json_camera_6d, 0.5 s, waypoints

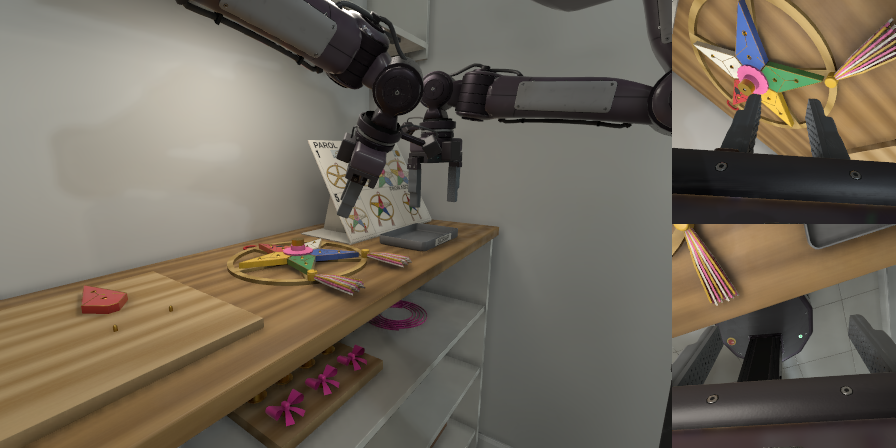R 203 -52 717, 2 98 19, 80 -13 59, 110. L 18 -37 604, -33 74 59, -14 58 -81, 39. Base. Camera 1085, -1 -98 -19
{"right": {"position": [0.203, -0.052, 0.717], "rotation": [-0.602, -0.146, 0.785, 0.799, -0.129, 0.588], "gripper": 0.110}, "left": {"position": [0.018, -0.037, 0.604], "rotation": [0.935, 0.344, 0.088, -0.137, 0.577, -0.805], "gripper": 0.039}, "base": [0.000, 0.000, 0.000]}

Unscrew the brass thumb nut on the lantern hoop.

{"right": {"position": [0.203, -0.052, 0.717], "rotation": [-0.602, -0.146, 0.785, 0.799, -0.128, 0.588], "gripper": 0.110}, "left": {"position": [-0.014, -0.046, 0.648], "rotation": [0.315, 0.640, -0.701, -0.916, 0.012, -0.400], "gripper": 0.039}, "base": [0.000, 0.000, 0.000]}
